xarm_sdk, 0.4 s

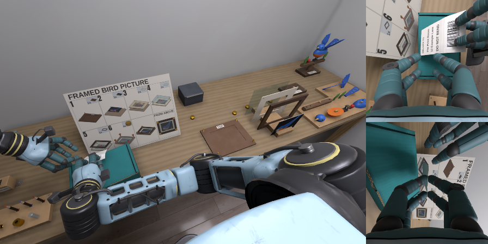R 486 62 174, 86 -10 -50, 50 -5 87, 0, tips 19 -5 131, 19 9 131, -19 8 131, -19 -6 130. L 560 118 165, -4 -50 -86, -99 11 -2, 22, tips 19 19 131, 19 -19 131, -19 -19 131, -19 19 131. Base. Head -34 49. Camera 119 -42 658, 54 -37 -75, -56 -83 0
right.set_servo_cartesian([486.1, 61.6, 173.8, 120.1, 0.4, 83.4])
right.set_gripper_position(0)
right.move_thumb(19.0, -4.6, 131.2)
right.move_index(18.6, 8.6, 130.8)
right.move_middle(-18.6, 7.5, 130.5)
right.move_ring(-18.6, -6.2, 130.1)
left.set_servo_cartesian([560.1, 118.1, 164.8, -178.6, -30.2, -96.9])
left.set_gripper_position(166)
left.move_thumb(18.8, 19.0, 130.7)
left.move_index(18.6, -19.0, 130.7)
left.move_middle(-18.6, -19.0, 131.2)
left.move_ring(-18.6, 19.3, 131.1)
base.move(0.0, 0.0, 0.0)
head.move(-34.4, 48.8)

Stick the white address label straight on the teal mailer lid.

right.set_servo_cartesian([487.7, 59.8, 173.2, 120.1, 0.3, 83.4])
right.move_thumb(19.0, -0.6, 129.2)
right.move_index(18.6, 2.6, 127.8)
right.move_middle(-18.6, 3.6, 128.8)
right.move_ring(-18.6, -3.8, 129.1)
left.set_servo_cartesian([560.2, 118.0, 164.8, -178.6, -30.1, -96.9])
left.set_gripper_position(170)
left.move_thumb(18.8, 19.4, 130.5)
left.move_index(18.6, -19.3, 130.8)
left.move_middle(-18.6, -19.1, 131.4)
left.move_ring(-18.6, 19.0, 131.6)
base.move(0.0, 0.1, 0.0)
